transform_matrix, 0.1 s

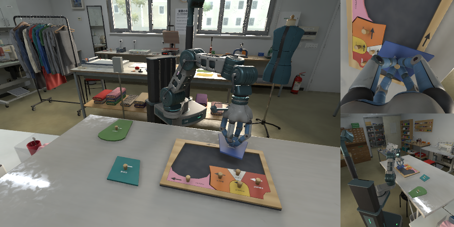R 623 -132 92, 11 -10 -99, -28 95 -13, 10, tips 0 -15 157, 15 0 157, 0 14 158, -14 0 157. Base. Camera 983 -678 516, -75 49 -45, 55 84 1
matrix: -0.955 -0.276 0.108 0.623 -0.286 0.953 -0.101 -0.132 -0.075 -0.128 -0.989 0.092; gripper: 0.010; thumb: 0.000 -0.015 0.157; index: 0.015 0.000 0.157; middle: 0.000 0.014 0.158; ring: -0.014 0.000 0.157
base: 0.000 0.000 0.000

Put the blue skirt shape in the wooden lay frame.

matrix: -0.884 -0.447 0.135 0.659 -0.458 0.887 -0.066 -0.107 -0.090 -0.120 -0.989 0.085; gripper: 0.000; thumb: 0.000 0.000 0.150; index: -0.005 0.000 0.145; middle: 0.000 -0.010 0.144; ring: 0.009 0.000 0.144
